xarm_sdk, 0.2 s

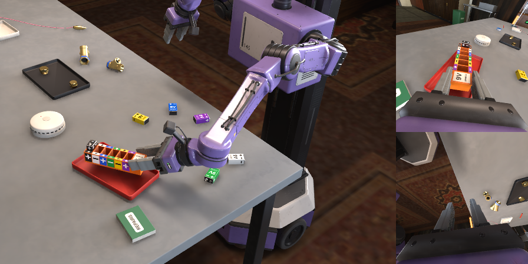R 419 -112 173, 0 -45 -89, 100 -2 1, 38. L 766 252 68, 57 -72 -39, -79 -62 -1, 44. Camera 1221 1063 853, -50 -63 -60, -81 59 6
right.set_servo_cartesian([419.0, -111.9, 172.6, 179.3, 26.6, 88.4])
right.set_gripper_position(343)
left.set_servo_cartesian([765.9, 252.0, 68.0, -178.7, -66.8, -53.0])
left.set_gripper_position(402)

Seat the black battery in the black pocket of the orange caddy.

right.set_servo_cartesian([418.8, -111.9, 172.6, 179.3, 26.6, 88.4])
left.set_servo_cartesian([766.1, 252.1, 59.7, -178.6, -67.0, -53.0])
left.set_gripper_position(271)
